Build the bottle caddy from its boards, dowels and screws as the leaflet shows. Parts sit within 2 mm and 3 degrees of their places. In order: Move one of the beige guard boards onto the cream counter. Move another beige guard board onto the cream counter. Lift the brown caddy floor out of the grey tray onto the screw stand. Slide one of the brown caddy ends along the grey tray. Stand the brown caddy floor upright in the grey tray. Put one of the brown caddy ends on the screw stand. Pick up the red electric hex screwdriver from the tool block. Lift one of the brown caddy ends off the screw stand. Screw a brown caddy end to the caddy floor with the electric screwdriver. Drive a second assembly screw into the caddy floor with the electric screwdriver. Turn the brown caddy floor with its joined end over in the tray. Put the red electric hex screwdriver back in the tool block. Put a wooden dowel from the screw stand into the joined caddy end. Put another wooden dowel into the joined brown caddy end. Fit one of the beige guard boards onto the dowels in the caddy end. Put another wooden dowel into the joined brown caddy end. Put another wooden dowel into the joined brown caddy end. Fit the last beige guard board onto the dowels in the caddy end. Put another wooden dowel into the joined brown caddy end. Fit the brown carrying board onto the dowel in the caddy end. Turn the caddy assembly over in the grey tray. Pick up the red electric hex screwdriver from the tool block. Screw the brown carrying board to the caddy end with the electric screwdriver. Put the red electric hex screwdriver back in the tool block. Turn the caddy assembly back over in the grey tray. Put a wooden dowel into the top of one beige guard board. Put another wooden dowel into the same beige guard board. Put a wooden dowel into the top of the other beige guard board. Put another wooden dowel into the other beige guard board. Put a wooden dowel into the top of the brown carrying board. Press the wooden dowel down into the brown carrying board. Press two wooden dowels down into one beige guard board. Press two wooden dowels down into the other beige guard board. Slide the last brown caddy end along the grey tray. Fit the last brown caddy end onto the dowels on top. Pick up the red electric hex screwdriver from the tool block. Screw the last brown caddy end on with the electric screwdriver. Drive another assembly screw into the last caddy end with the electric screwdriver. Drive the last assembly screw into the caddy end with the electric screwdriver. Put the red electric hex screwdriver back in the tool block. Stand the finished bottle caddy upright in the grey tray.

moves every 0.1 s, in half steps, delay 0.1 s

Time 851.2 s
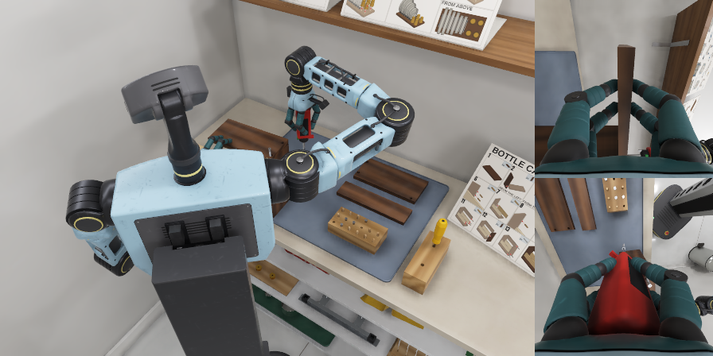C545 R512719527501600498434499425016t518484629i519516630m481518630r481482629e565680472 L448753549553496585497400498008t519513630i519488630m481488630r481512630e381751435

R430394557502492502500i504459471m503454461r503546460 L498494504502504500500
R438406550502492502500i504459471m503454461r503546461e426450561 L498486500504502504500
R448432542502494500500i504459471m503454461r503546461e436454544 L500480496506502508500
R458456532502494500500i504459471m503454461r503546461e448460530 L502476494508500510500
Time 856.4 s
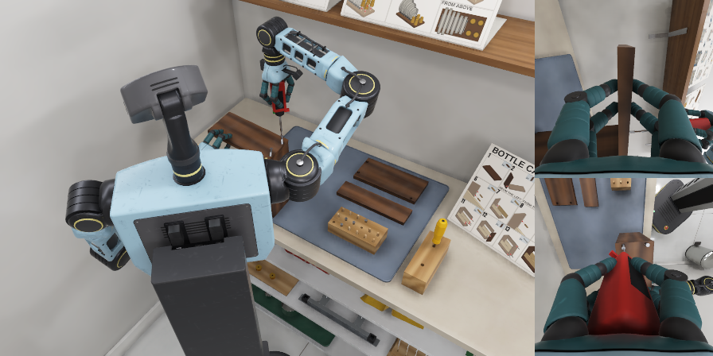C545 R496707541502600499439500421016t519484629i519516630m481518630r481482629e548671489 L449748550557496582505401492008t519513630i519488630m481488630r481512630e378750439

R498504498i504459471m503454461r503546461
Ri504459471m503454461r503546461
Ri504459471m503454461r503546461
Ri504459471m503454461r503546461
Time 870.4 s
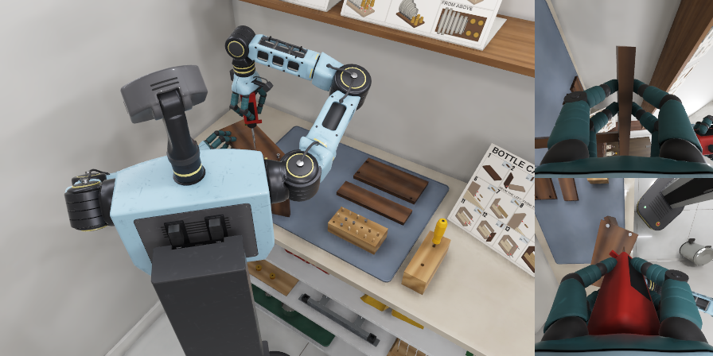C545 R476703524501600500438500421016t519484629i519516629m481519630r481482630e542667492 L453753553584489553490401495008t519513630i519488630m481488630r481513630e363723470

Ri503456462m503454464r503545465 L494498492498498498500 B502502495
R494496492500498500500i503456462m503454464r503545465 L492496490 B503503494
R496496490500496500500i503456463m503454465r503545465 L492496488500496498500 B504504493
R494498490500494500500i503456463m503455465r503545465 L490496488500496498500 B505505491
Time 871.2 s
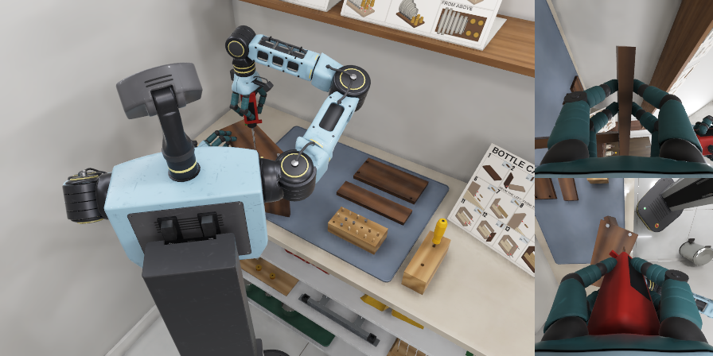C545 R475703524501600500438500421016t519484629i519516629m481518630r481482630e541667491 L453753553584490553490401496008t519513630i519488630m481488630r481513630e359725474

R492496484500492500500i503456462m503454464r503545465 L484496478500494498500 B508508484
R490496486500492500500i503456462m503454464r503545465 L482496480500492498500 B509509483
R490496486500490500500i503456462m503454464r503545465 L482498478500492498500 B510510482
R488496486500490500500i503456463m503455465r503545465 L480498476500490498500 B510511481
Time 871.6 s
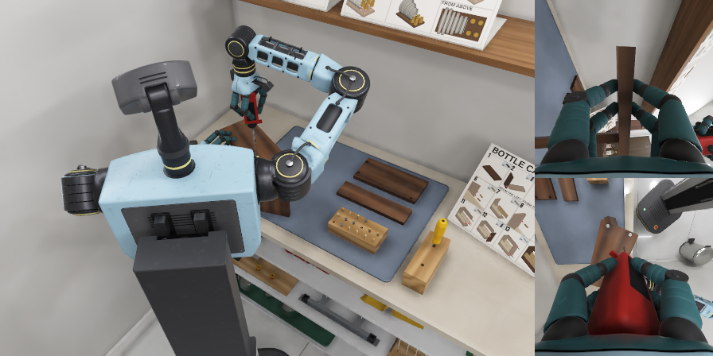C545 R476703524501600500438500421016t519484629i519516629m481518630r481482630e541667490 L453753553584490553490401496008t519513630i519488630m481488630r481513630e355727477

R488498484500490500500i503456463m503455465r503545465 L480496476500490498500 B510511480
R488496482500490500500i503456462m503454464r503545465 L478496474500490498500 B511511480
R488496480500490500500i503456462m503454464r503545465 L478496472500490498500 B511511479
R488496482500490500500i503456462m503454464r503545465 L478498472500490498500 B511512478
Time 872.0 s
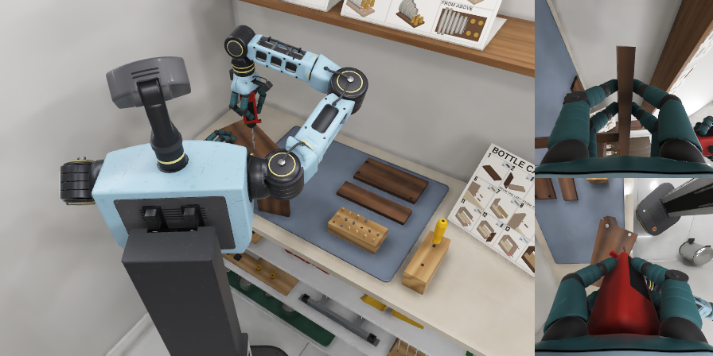C545 R475703524500600500438500421016t519484629i519516629m481518630r481482630e540667488 L453753553584490553491401496008t519513630i519488630m481488630r481513630e350731481

R488498482500488500500i503456463m503455465r503545465 L478498472500490498500 B511512478
R486498482500488500500i503456463m503455465r503545465 L478496472500490498500 B512512477
R486498482500488500500i503456462m503454464r503545465 L476498472500488498500 B512512477
R488496482500488500500i503456462m503454464r503545465 L478498472500488498500 B512513477
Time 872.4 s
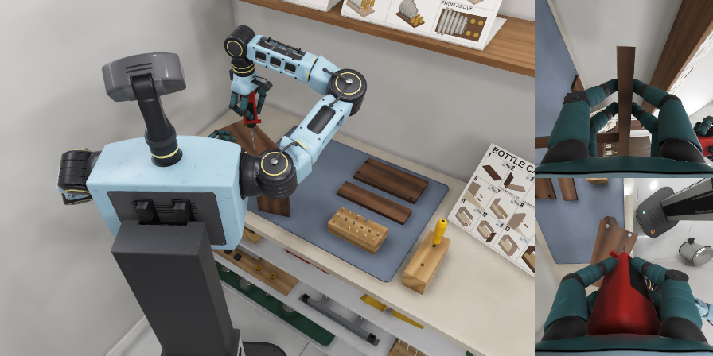C545 R475703524501600500438500421016t519484629i519516629m481519630r481482630e539667487 L453753553584490553491400496008t519513630i519488630m481488630r481513630e345734485

R488496482500488500500i503456463m503454465r503545465 L476498472500488498500 B512513477
R488496480500488500500i503456463m503455465r503545465 L476496470500490498500 B512512477
R486496482500490500500i503456463m503454465r503545465e498492500 L476496472500490498500 B512512477
R488498482500490500500i503456462m503454464r503545465 L478498472500490498500 B512512477
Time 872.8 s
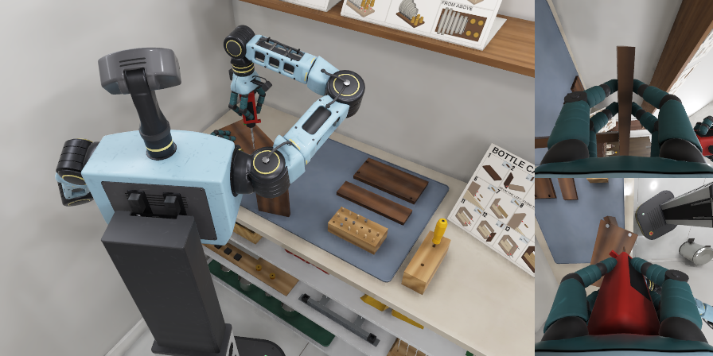C545 R475703524501600500439500421016t519484629i519516629m481519630r481482630e538667486 L452753553584490553491400496008t519513630i519488630m481488630r481513630e342738488

R488498482500490500500i503456462m503454464r503545465 L480498472500488498500e496522446 B512512477
R488498482500488500500i503456463m503454465r503545465 L478498472500488496500e496522444 B512512478
R488496482500488500500i503456463m503455465r503545465 L478496472500488498500 B511512479
R488496484500488500500i503456463m503454465r503545465 L478496474500490498500 B510511480
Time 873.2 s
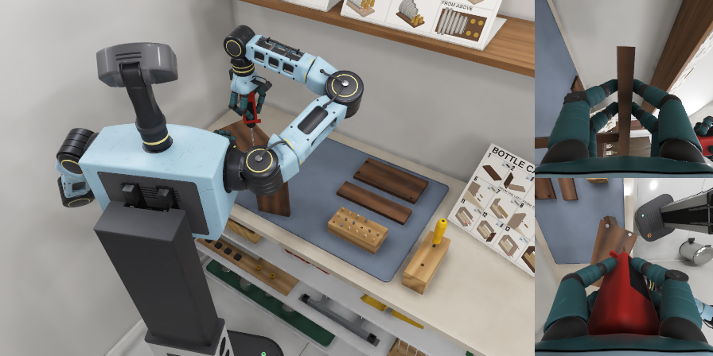C545 R475703524500600500438500421016t519484629i519516629m481518630r481482630e537666484 L452753554584490553491401496008t519513630i519488630m481488630r481513630e339741490

R488496484500490500500i503456462m503454464r503545465 L480496474500490498500 B510510480
R490496484500492500500i503456462m503454464r503545465 L482496476502490498500 B510510481
R492498484500492500500i503456463m503454465r503545465 L484498478500492498500 B510510482
R490498486500492500500i503456463m503455465r503545465 L484498480500492498500 B509509483
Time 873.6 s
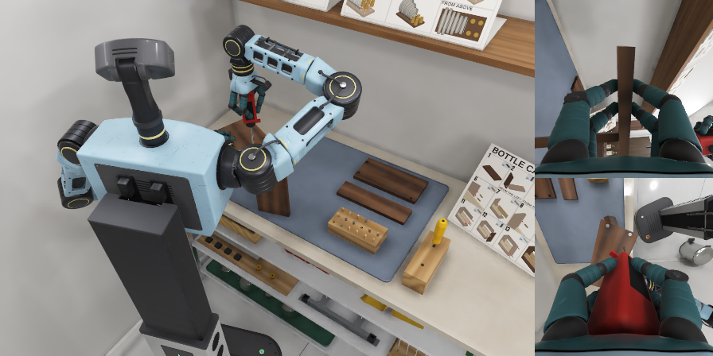C545 R475703524501600500438500421016t519484629i519516629m481518630r481482630e536666483 L452753553584490553491401496008t519513630i519488630m481488630r481513630e338744492

R490498488500492500500i503456463m503454465r503545465 L482498480500492498500 B508508484
R490496486500492500500i503456462m503454464r503545464 L484498480500492498500 B507508485
R492496486500492500500i503456462m503454464r503545464 L486496480500494498500 B507508487
R492496488i503456462m503454464r503545465 L488496484500494498500 B506507488
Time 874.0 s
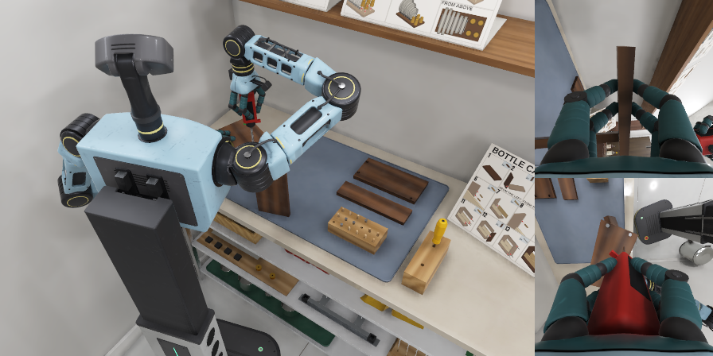C545 R475703524501600500438500421016t519484629i519516629m481518630r481482630e535666482 L452754553584490553491401496008t519513630i519488630m481488630r481513630e337745494

R494498492500494500500i503456462m503454464r504545465 L488496488500494498500 B505505489
R494498492i503456462m504455465r504545465 L490498488 B505504491
R496498490502496500500i503456462m504455465r504545465 L492498488500496498500 B504504493
Ri503456462m504454465r504545465 L494498490 B503504494
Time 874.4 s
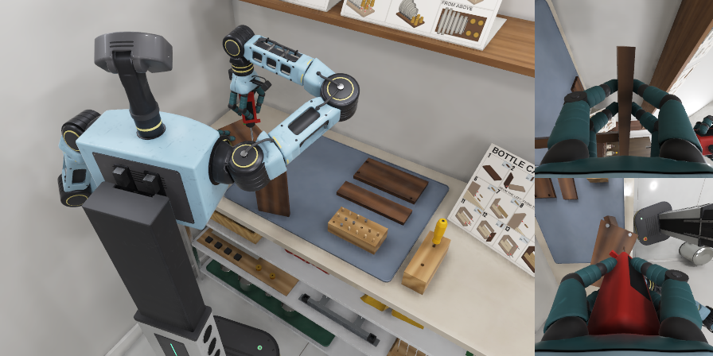C545 R474703524501600500439500421016t519484629i519516629m481519630r481482630e534666481 L452753553584490553491401496008t519513630i519488630m481488630r481513630e336745495

R496496494500498500500i503456462m504454465r504545465 L494496492 B502503495
R496496494500498500500i503456462m504454464r504545465 L494496492500498498500
Ri503456462m504454464r504545465
Ri503456462m504454464r504545465
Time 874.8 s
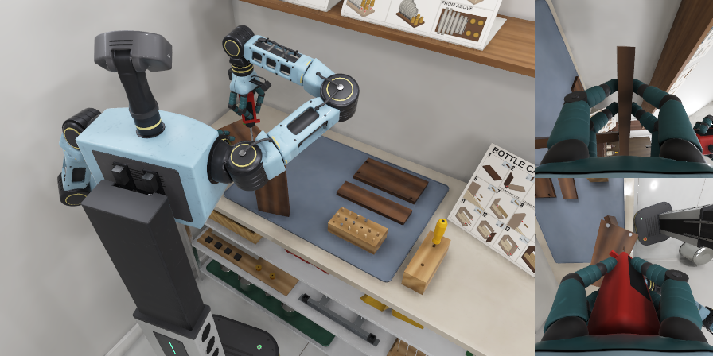C545 R474703524501600500439500421016t519484629i519516629m481518630r481482630e534666481 L451753553584490553491401495008t519513630i519488630m481488630r481513630e335745496

Ri503456462m504455465r504545465
Ri503456462m504455465r504545465
Rt498527486i503456462m504454465r504545465 L498498498
R496496498i503456462m504454465r504545465
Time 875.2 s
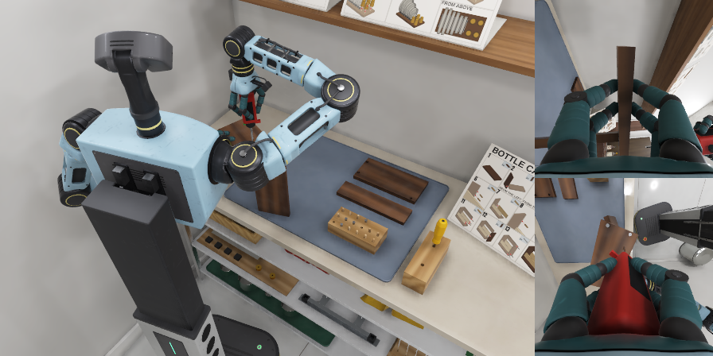C545 R475703524500600500439500421016t519484629i519516629m481519630r481482630e534666481 L452753553584490554491401495008t519513630i519488630m481488630r481513630e336745495

Ri503456462m504454464r504545465
Ri503456462m504454465r504545465
Ri503456462m504454465r504545465
Ri504456462m504454465r504545465 Li499542468r499456459
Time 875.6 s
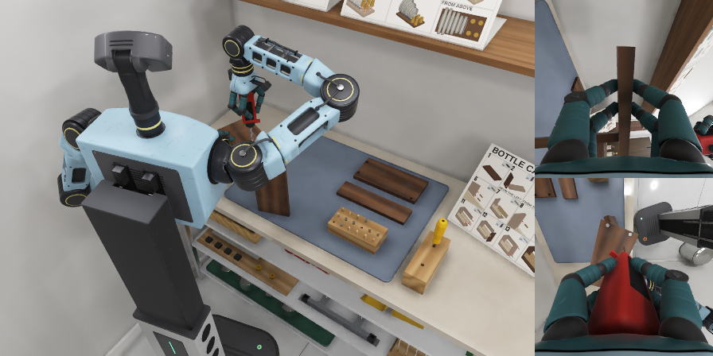C545 R474703524500600500439500421016t519484629i519516629m481518630r481482630e534666481 L452753553584490554491401495008t519513630i519488630m481488630r481513630e336745495

Ri504456462m504454465r504545465
Ri504456462m504454465r504545465
Ri504456462m504454465r504545465
Ri504456462m504454465r504545465
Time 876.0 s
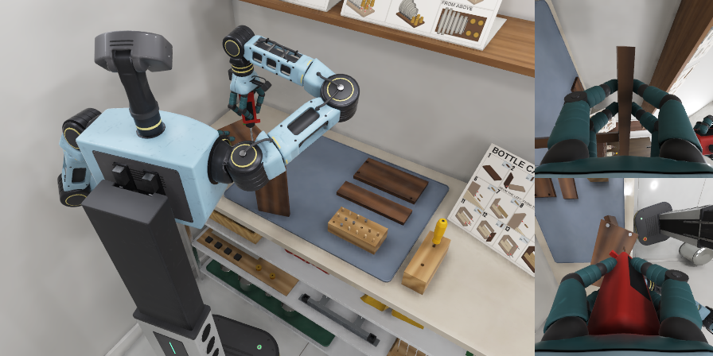C545 R474703524500600500439500421016t519484629i519516629m481518630r481482630e534666481 L452753553584490554491401495008t519513630i519488630m481488630r481513630e336745495

Ri504456462m504454465r504545465
Ri504456462m504454465r504545465
Ri504456462m504454465r504545465 L500498498
R498502498i504456462m504454465r504545465 L504498502500504500500
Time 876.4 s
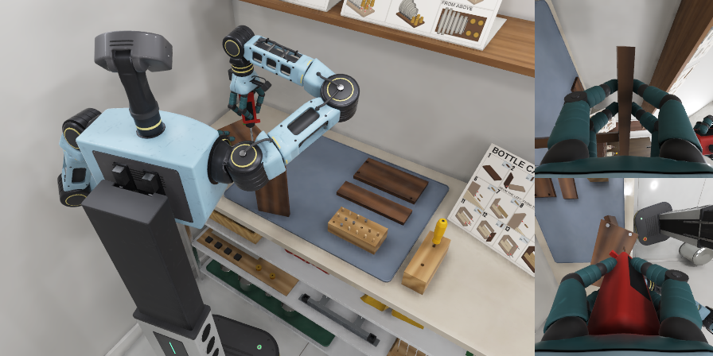C545 R474703524500600500439500421016t519484629i519516629m481518630r481482630e534666481 L452753553584490554491401495008t519513630i519488630m481488630r481513630e336745495

R500508498i504456462m504454465r504545465 L510498508500508500500
R500512500i504456462m504454465r504545465 L516498514498514500500
R502512500i504456462m504454465r504545465 L522498520498516500500
R502512500i504456462m504454465r504545465 L526498524498520500500
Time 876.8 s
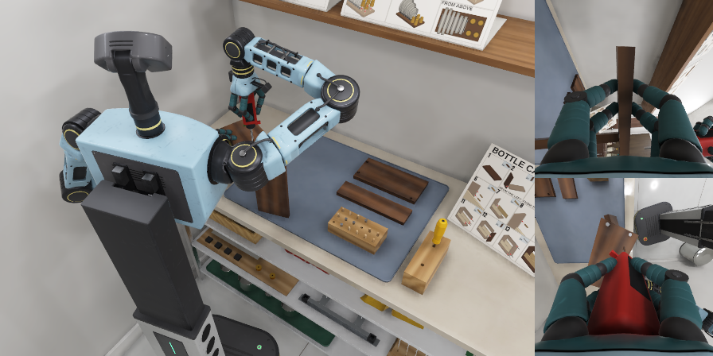C545 R474705524500600500439500421016t519484629i519516629m481518630r481482630e534667481 L454753555586491549491400496008t519513630i519488630m481488630r481513630e336745499

R502512500i504456462m504454465r504545465 L528496528500524500500
R500512500500500502500i504456462m504454465r504545465 L530496532500528500500
R500510500i504456462m504454465r504545465 L530498534500528500500
R500510500i504456462m504454465r504545465 L532498534500528500500
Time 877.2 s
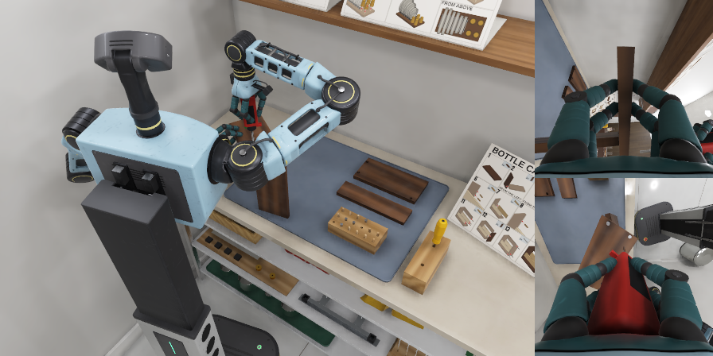C545 R475707525500600500439500421016t519484629i519516629m481518630r481482630e535668481 L459753560593491537491400498008t519513630i519488630m481488630r481512630e337740515

R502510498i504456462m504454465r504545465 L534498532500528500500
R502512498i504456462m504454465r504545465 L536496528500528500500
R502512498i504456462m504454465r504545465 L536496528500528500500
R502512498i504456462m504454465r504545465 L538496526500528500500
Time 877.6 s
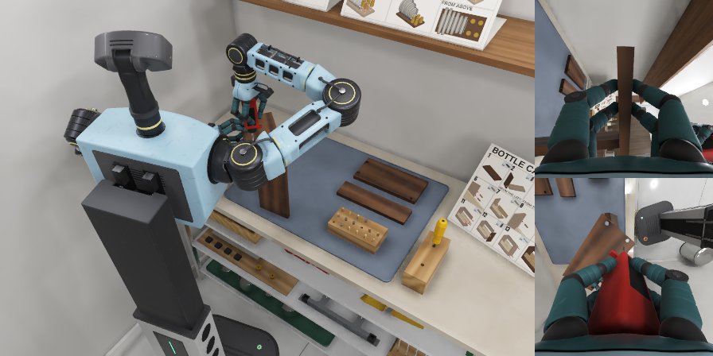C545 R475710526500600500439500421016t519484629i519516629m481518630r481482630e535670481 L466753565597490521490400499008t519512630i519488630m481488630r481512630e342731533

R502510498i504456462m504454465r504545465 L538498524500528500500
R500506498i504456462m504454465r504545465 L534498520500526500500
R500502498i504456462m504454465r504545465 L530498514500522502500i499543467m499543465
Ri504456462m504454465r504545465 L524496510500518502500
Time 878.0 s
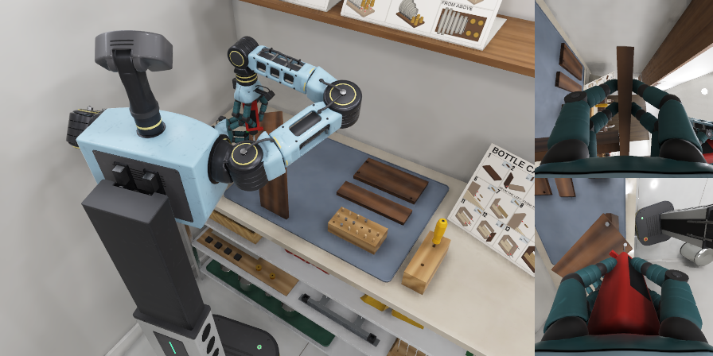C545 R476712526500600500439500421016t519484629i519516629m481518630r481482630e536671481 L472754569599490505490400500008t519512630i519488630m481488630r481513630e352723544

Ri504456462m504454465r504545465 L518496506500514502500
Ri504456462m504454465r504545465 L510496504500508500500
Ri504456462m504454465r504545465
Ri504456462m504454465r504545465
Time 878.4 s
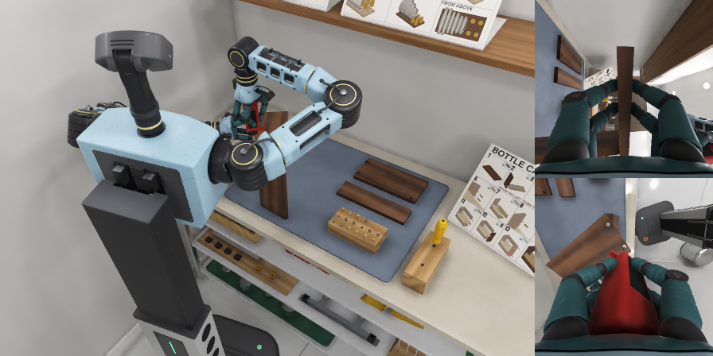C545 R476712526500600500439500421016t519484629i519516629m481518630r481482630e536671480 L476753570600491497491400501008t519512630i519488630m481488630r481512630e358720548

Ri504456462m504454465r504545465
Ri504456462m504454465r504545465
Ri504456462m504454465r504545465
Ri504456462m504454465r504545465
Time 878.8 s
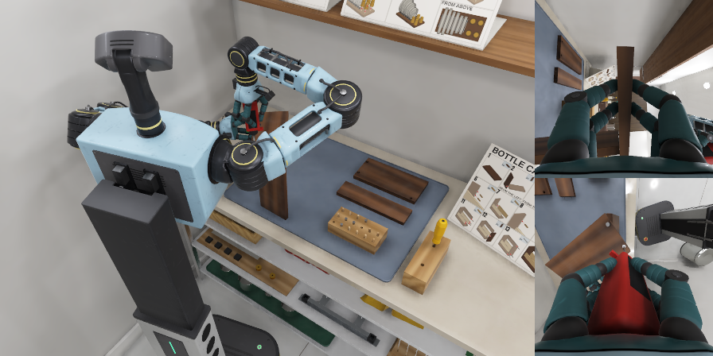C545 R476712526500600500439500421016t519484629i519516629m481518630r481482630e536671480 L476753570600491497491400501008t519512630i519488630m481488630r481512630e358720548

Ri504456462m504454465r504545465
R500498496i504456462m504454465r504545465 L500500496
Ri504456462m504454465r504545465
Ri504456462m504454465r504545465
